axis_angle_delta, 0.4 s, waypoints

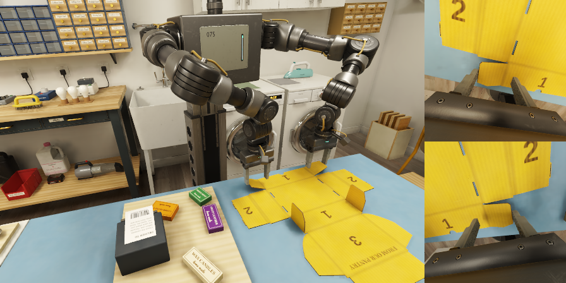R 425 -40 802, 1 4 -100, -13 -99 -4, 71. L 459 231 802, 0 -4 -100, -13 -99 4, 71. Base. Camera 963 -462 1304, -81 37 -45, 44 90 -5

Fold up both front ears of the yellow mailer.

right position: -0.2 -1.2 -1.7; rotation: 1.00 0.07 0.05 0.7; gripper: 7.0
left position: 0.2 1.2 -1.7; rotation: -0.96 0.20 -0.17 0.7; gripper: 7.0
base: 0.0 0.0 0.0
